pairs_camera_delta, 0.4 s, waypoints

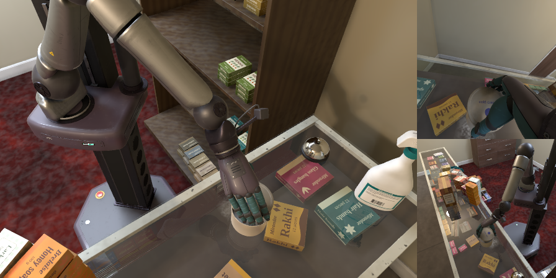R 113 140 744, 33 61 72, 24 69 -69, 96, tips 15 -11 123, 21 103 125, 4 105 125, -13 103 121, -28 99 105. Camera 760, 0 -65 -76

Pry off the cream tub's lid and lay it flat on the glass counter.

position x=-97 y=+51 z=-34 rotation rx=+1.2 ry=+5.0 rz=+9.6 grip=-11 thumb thumb_x=+0 thumb_y=+14 thumb_z=+3 index index_x=-1 index_y=-7 index_z=+2 middle middle_x=+0 middle_y=-7 middle_z=+1 ring ring_x=+0 ring_y=-3 ring_z=+1
